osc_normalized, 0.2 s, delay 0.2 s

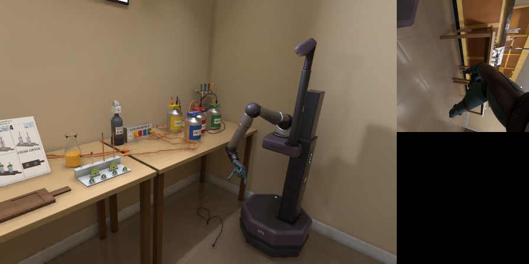R 170 406 619, -15 69 -71, -99 -16 5, 72, tips 15 -12 123, 15 106 124, 6 44 74, -10 40 66, -21 39 60. Base. Camera -485 1684 1390, 59 -74 -30, -77 -64 7

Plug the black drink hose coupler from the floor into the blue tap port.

[0.004, 0.004, -0.101, 0.000, 0.000, 0.000, -0.48, 0.000, 0.000, 0.000, 0.000, 0.000, 0.000, 0.000, 0.000, 0.000, 0.000, 0.000, 0.000, 0.000, 0.000, 0.000, 0.000, 0.000, 0.000]
